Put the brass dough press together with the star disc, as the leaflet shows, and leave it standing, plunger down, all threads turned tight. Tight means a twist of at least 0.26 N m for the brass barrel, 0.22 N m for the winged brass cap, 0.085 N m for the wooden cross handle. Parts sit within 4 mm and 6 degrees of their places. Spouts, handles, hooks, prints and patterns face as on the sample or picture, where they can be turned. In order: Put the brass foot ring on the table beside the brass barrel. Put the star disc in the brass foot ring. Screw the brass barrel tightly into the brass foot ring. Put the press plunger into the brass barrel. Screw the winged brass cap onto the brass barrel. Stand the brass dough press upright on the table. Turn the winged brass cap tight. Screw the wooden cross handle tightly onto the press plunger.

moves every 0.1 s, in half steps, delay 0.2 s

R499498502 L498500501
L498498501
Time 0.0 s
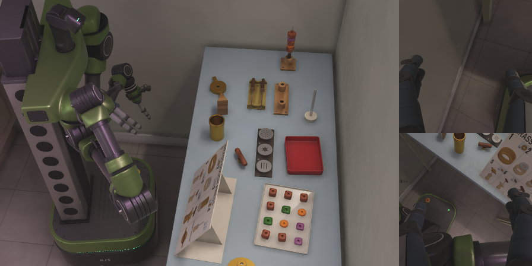C550 R423834552552583519553486417126t500425646i512574647m488574647e436846475 L415982707536587532514529405126t500575645i512426647m488426647e367934623

R499492502e500494500 L498494501e500494500
R497486503e498486499 L501486502e500486500
R497476503e498476499 L501478502e500476500
R497468503e499468498 L501470502e500468500
R499460502e500462500 L498462501e500460500
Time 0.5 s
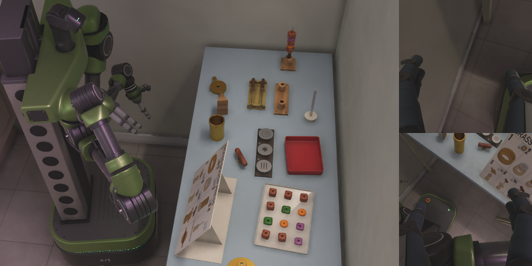C550 R423833552552583520553486417126t500425646i512574647m488574647e436844475 L415981707536587532514529405126t500575645i512426647m488426647e367933623

R498452501e500454500 L498454501e500454500
R498446501e500446500 L498446501e500450500
R497438503e500440500 L498440501e501448502
R497438503e500438500 L499438502e501448502
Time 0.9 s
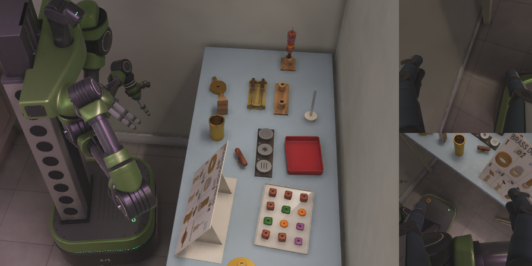C550 R423825552552583520553486417126t500425646i512574647m488574647e436836475 L415973707536588532513529405126t500575645i512426647m488426647e367925623

R497440503e500440500 L499442502e501448502
R499442502e500444500 L501444502e501448502
R499444502e500446500 L500446500e500448500
R499446502e500448500 L500446500e500448500
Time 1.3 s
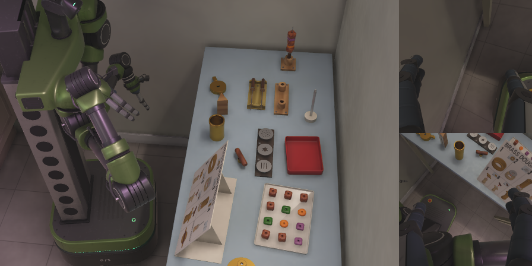C550 R423815552552583519553486417126t500425646i512574647m488574647e436826475 L415962707536587532514529405126t500575645i512426647m488426647e367916624

R497450503e500450500 L498452501e500448500
R497448503e500450500 L498450501e502448499
R497450503e500450500 L498452501e502448499
R499446502e500448500 L498448501e500448500
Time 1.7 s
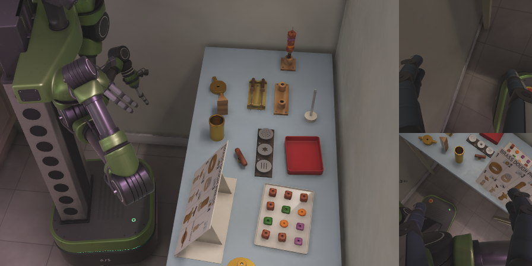C550 R423807552552583520553486417126t500425646i512574647m488574647e437817475 L415955707536587532513529405126t500575645i512426647m488426647e367908624

R499448502e500450500 L499450502e500448500
R499444502e500446500 L499446502e500448500
R497446503e499448498 L499448502e500448500
R497448503e498448499 L498448501e500448500
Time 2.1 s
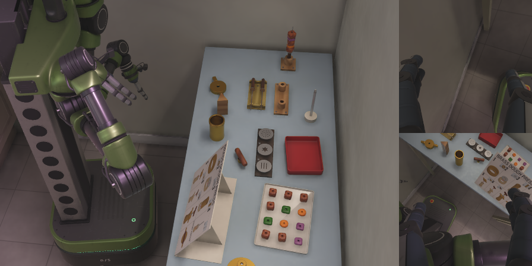C550 R423798552552583520553486417126t500425646i512574647m488574647e437808475 L415946707536588532514529405126t500575645i512426647m488426647e367899624

R497450503e499450498 L498450501e500448500
R498450501e500450500 L498450501e500448500
R499448502e500450500 L499450502e500448500
R499444502e500446500 L499446502e500448500
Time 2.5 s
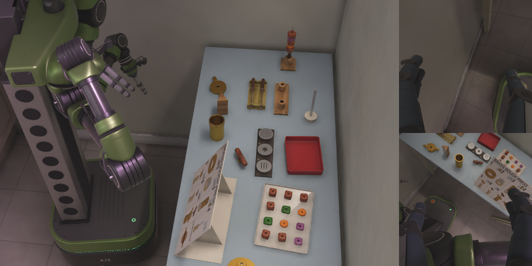C550 R423788552552583520553486417126t500425646i512574647m488574647e436799475 L415936707536588532514529405126t500575645i512426647m488426647e367890624

R497444503e500446500 L499446502e500448500
R497446503e500446500 L498448501e500448500
R497448503e499450498 L498450501e500448500
R497450503e500450500 L498452501e500448500
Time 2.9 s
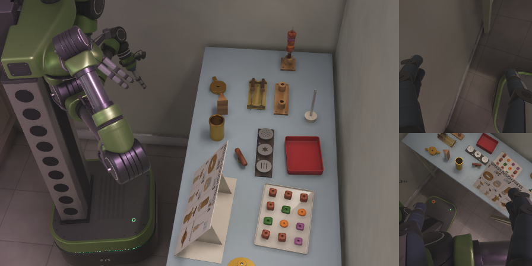C550 R423780552552583520553486417126t500425646i512574647m488574647e436790475 L415928707536587532514530405126t500575645i512426647m488426647e367881624

R497446503e500448500 L501448502e500448500
R497448503e500448500 L501448502e500448500
R497446503e500446500 L499446502e500448500
R499448502e500450500 L498448501e500448500
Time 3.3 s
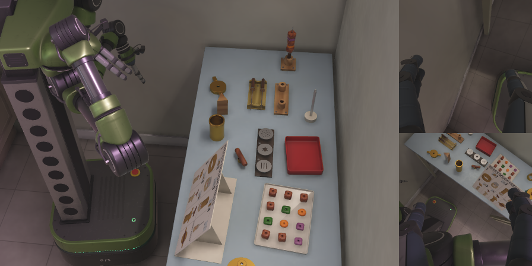C550 R423771552552583520553486417126t500425646i512574647m488574647e436781475 L415919707536588532514529405126t500575645i512426647m488426647e367872624

R499446502e500448500 L498448501e500448500
R499446502e500448500 L498448501e500448500
R497446503e500446500 L499448502e500448500
R497448503e500448500 L499450502e502448499
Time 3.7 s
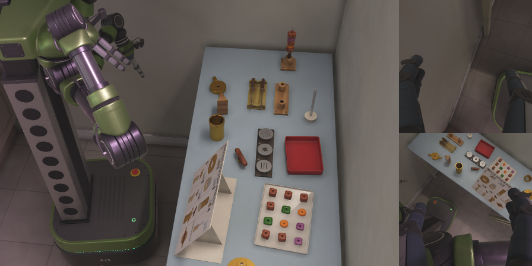C550 R423762552552583520553486417126t500425646i512574647m488574647e437773475 L415910707536588532513529405126t500575645i512426647m488426647e367863624

R497450503e499450498 L499452502e500448500
R497448503e499450498 L499450502e500448500
R497446503e500446500 L498446501e500448500
R497446503e500448500 L498448501e500448500
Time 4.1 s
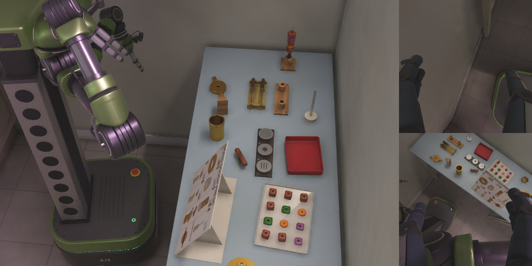C550 R423754552552583520553486417126t500425646i512574647m488574647e436764475 L415901707536587532514529405126t500575645i512426647m488426647e367854624

R497448503e500450500 L498450501e500448500
R497448503e500448500 L499450502e500448500
R497448503e500450500 L499450502e500448500
R497452503e500452500 L499452502e500448500
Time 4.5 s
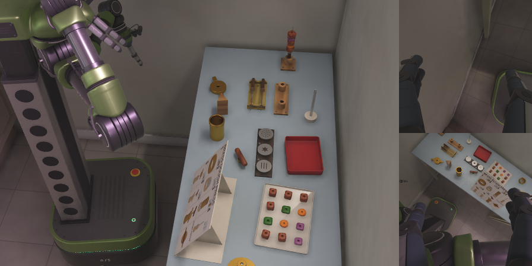C550 R423745552552583520553486417126t500425646i512574647m488574647e436755475 L415893707536588532513529405126t500575645i512426647m488426647e367845624

R497458503e500460500 L499460502e502448499
R497468503e500468500 L499468502e502456499
R497476503 L499476502e502468499
R497484503 L498484501
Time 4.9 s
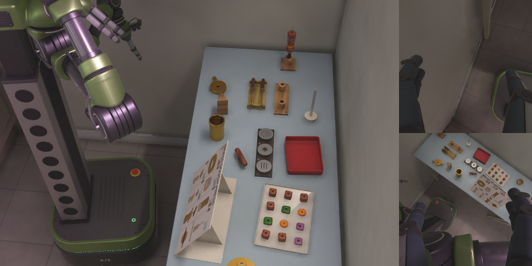C550 R423736552552583520553486417126t500425646i512574647m488574647e436748475 L415884707536588532513529405126t500575645i512426647m488426647e367837624

L498492501
hold
hold
hold
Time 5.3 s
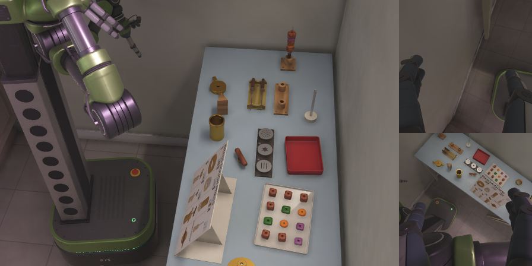C550 R423735552552583520553486417126t500425646i512574647m488574647e436746475 L415882707536588532514529405126t500575645i512426647m488426647e367835623

R516494497507502494500t500506500i500494500m500494500
R539490491513502488500t500512500i500488500m500488500
R567486480522506481500t500511500i500489500m500489500
R590484472528508475500t500511499i500490499m500490499
R605486461533512471500t500511499i500490499m500490499
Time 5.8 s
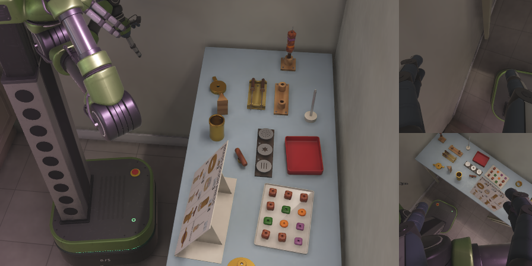C550 R427734551555580523552488416114t500434646i512564647m488564647e437752475 L415882707536587532514529405126t500575645i512426647m488426647e367835623

R611490453533516471500t500511500i500489500m500489500
R612500442531520472500t500509501i500493501m500493501
R612508434530524474500t500503500i500497500m500497500
R608522427527526478500t500509500i500493500m500493500 L497500503
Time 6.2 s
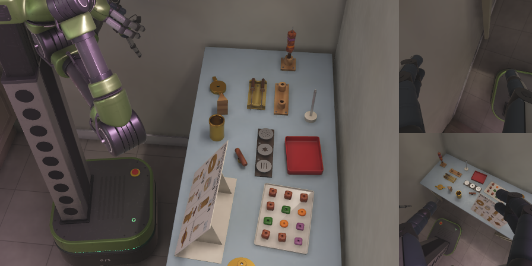C550 R446731544568565532545497411088t500447645i512552647m488552647e437773478 L415882707536587532513529405126t500575645i512426647m488426647e367835623

R602534422523528481500t500520498i500484499m500484499
R593548419520530484500t500499500i500501500m500501500
R586558418517532489500t500492500i500505500m500505500
R578570419514532492500
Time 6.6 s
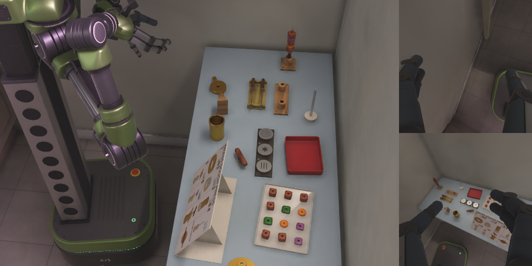C550 R467736529581550530530508405064t500461645i512541647m488541647e433795486 L415882707536588532514529405126t500575645i512426647m488426647e367835624

R571580421511532495500
R563590423510530497500
R556598427508530500500i500501500m500501500
R546604430505530503500
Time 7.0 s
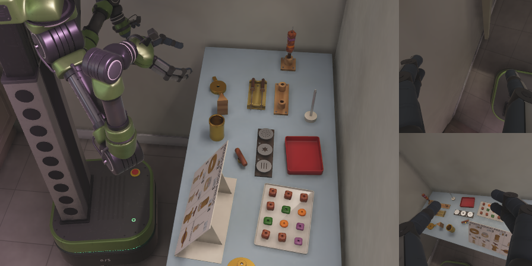C550 R479747517587545520515515402081t500450646i512548647m488548647e427812496 L415882707536587532514529405126t500575645i512426647m488426647e367835624

R540610436504530505500
R531614441502528508500
R524620447501526510500
R515624452499524511500
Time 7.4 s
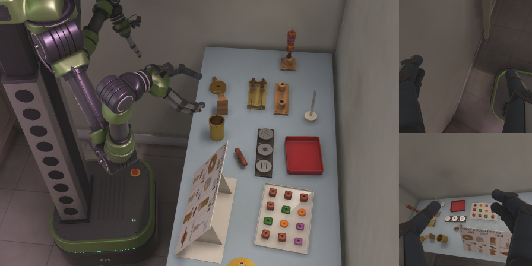C550 R488768503588547505496519402082t500450646i512549647m488549647e419825508 L415882707536587532514529405126t500575645i512426647m488426647e367835624

R508626458498524513500
R500628465496522516500
R493630471494520516500
R486632475493518519500
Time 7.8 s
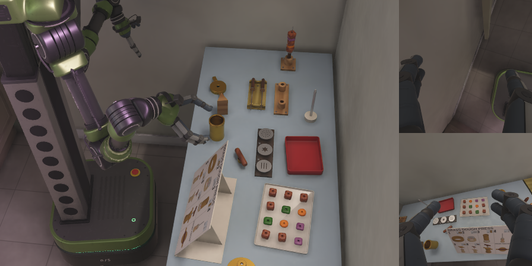C550 R490790494585553493481517403082t500450646i512549647m488549647e411835520 L415882707536588532514529405126t500575645i512426647m488426647e367835623

R482632480493516519500
R475630486492514521500
R471630492492512521500
R465626496492512521500
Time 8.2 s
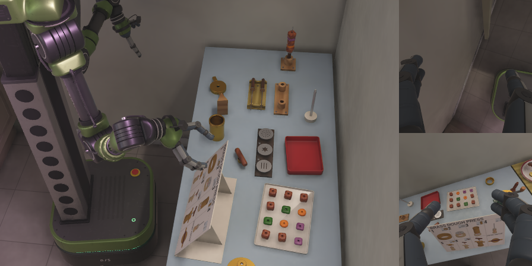C550 R488813490577561483470511405082t500450646i512549647m488549647e402841532 L415882707536588532514529405126t500575645i512426647m488426647e367835623

R464620498491510519500
R469596501492508517500
R475570501495504512500
R485540500498502507500
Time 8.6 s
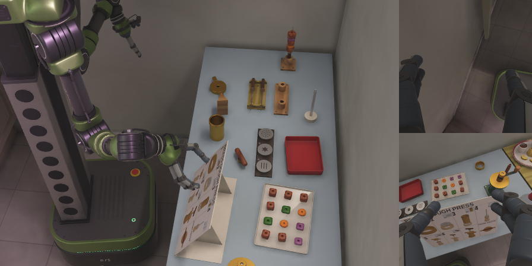C550 R483832489569568476464503407082t500450646i512549647m488549647e394844543 L415882707536588532514529405126t500575645i512426647m488426647e367835623

R492518500499502504500
hold
hold
hold
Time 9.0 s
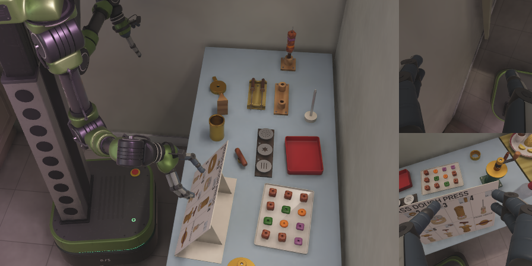C550 R481840489566571473462500407082t500450646i512549647m488549647e392844546 L415882707536587532514529405126t500575645i512426647m488426647e367835623

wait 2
R497496503
hold
R497496503
hold
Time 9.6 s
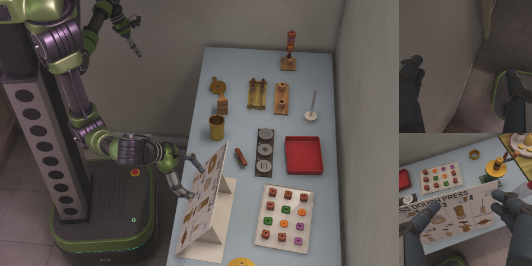C550 R480839489565571473462500407082t500450646i512549647m488549647e392844546 L415882707536587532514529405126t500575645i512426647m488426647e367835623

hold
E507509
E525531
E547560
E563580
E562580
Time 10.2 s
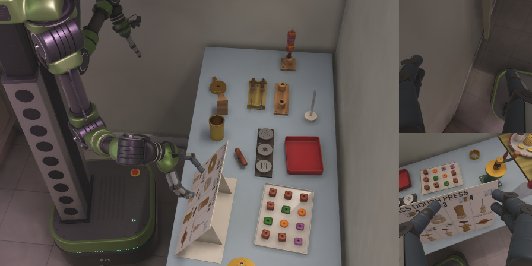C550 R480839489565571473462500407082t500450646i512549647m488549647e392844546 L415882707536587532514529405126t500575645i512426647m488426647e367835623

E545557
hold
hold
hold
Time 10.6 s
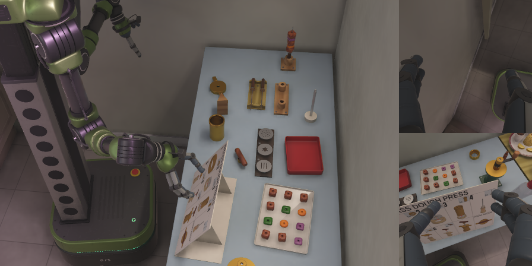C550 R480839489565571473462500407082t500450646i512549647m488549647e392844546 L415882707536587532514529405126t500575645i512426647m488426647e367835623

hold
hold
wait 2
B503496501
B509488504
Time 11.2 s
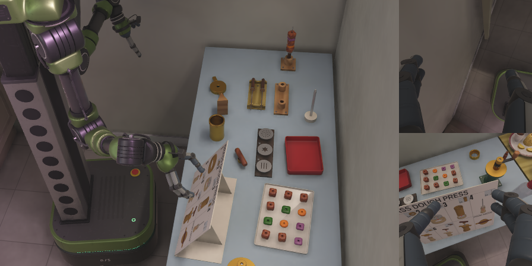C550 R480839489565571473462500407082t500450646i512549647m488549647e392844546 L415882707536587532514529405126t500575645i512426647m488426647e367835623

B517478507
B524469510
B531461512
B536455515
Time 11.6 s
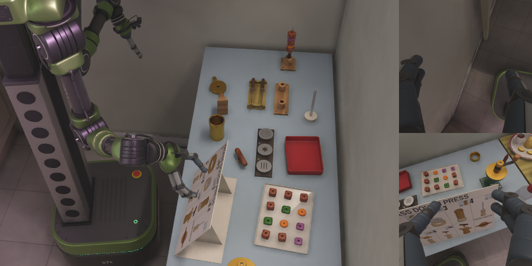C550 R486838486566570474464500407082t500450646i512549647m488549647e399844539 L417883703536587532515529405126t500575645i512426647m488426647e373835616

B540450516
B542447517
B542446517
B542447518
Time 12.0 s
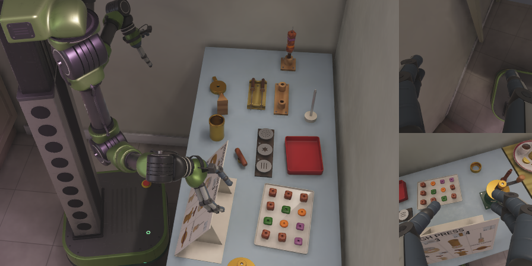C550 R508839472567571477468500405082t500450646i512549647m488549647e420844521 L430882686534587534519529406126t500575645i512426647m488426647e390835597

B540450517
B537454515
B532459513
B527466511
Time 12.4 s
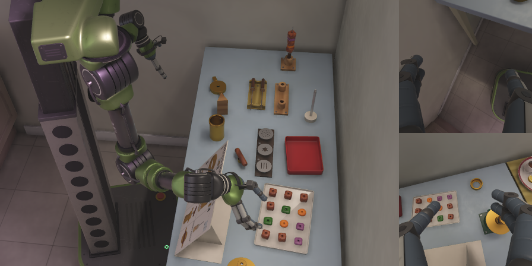C550 R534840458568571481472500404082t500450646i512549647m488549647e442844504 L445882668532587536523530407126t500575645i512426647m488426647e409835579

B520474508
B512484505
B505493502
hold
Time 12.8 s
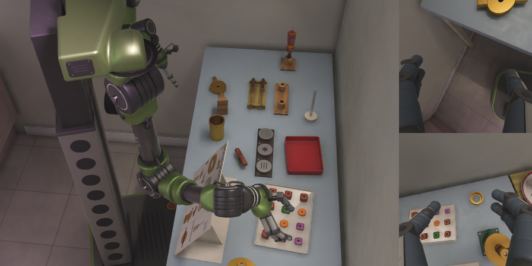C550 R549840451568571482475500403082t500450646i512549647m488549647e454844495 L455882658531587537526530408126t500575645i512426647m488426647e419835569

hold
hold
hold
hold
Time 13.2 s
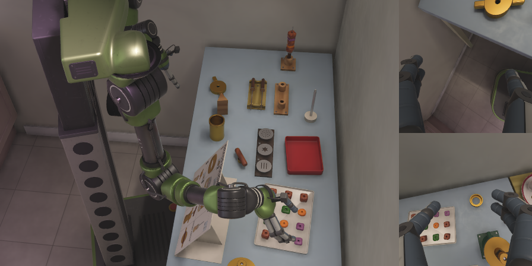C550 R549839451569571482475500403082t500450646i512549647m488549647e454844495 L454882658531588537526529408126t500575645i512426647m488426647e419835569

hold
hold
hold
R504510484501498504500
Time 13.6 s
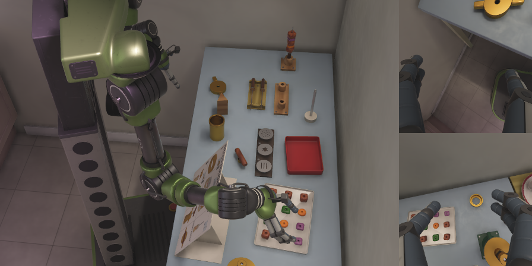C550 R550840451568571483475500403082t500450646i512549647m488549647e454844495 L455882658531587537526530408126t500575645i512426647m488426647e419835569

R512526463501496508500
R524546437502494514500
R531562418503492519500
R537572409505490521500
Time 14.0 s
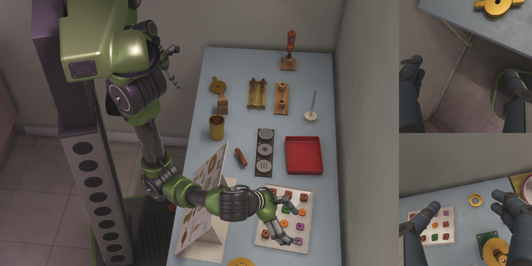C550 R551842447567573484477500403082t500450646i512549647m488549647e458843491 L455882658531588537526529408126t500575645i512426647m488426647e419835569

R539580407505490523500
R540586413504488525500
R541592421504486529500
R539602443503482531500
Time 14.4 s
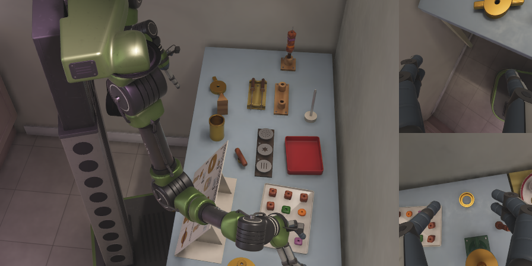C550 R558857430556582490483500401082t500450646i512549647m488549647e469839478 L455882658531587537526529408126t500575645i512426647m488426647e419835569

R535610471501480533500
R529614511501478533500
R520612542499476532500
R511602556499474530500
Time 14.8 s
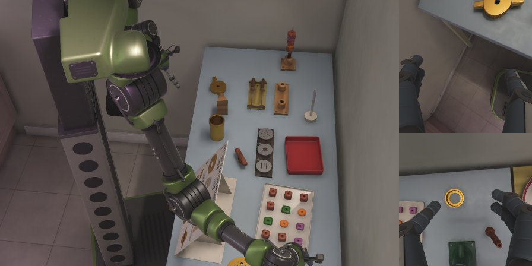C550 R564873423543590497493500400082t500450646i512549647m488549647e480832468 L455882658531587537526529408126t500575645i512426647m488426647e419835569

R505590557498472528500
R501568545499476522500
R499548532500482516500
R497524518498490510500
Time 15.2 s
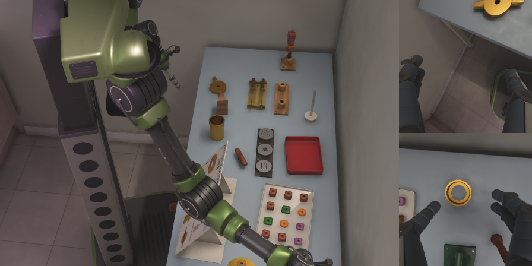C550 R566891432526596502509500400082t500450646i512549647m488549647e488828468 L455882658531588537526529408126t500575645i512426647m488426647e419835569

R497508508
hold
hold
R498498502
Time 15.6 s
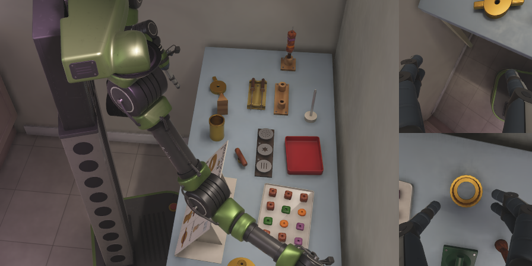C550 R566896434520598503515500401082t500450646i512549647m488549647e490827468 L455882658531587537526529408126t500575645i512426647m488426647e419835569

R498500502
R502512500
R506526501
R510542502502498500500
R512550502
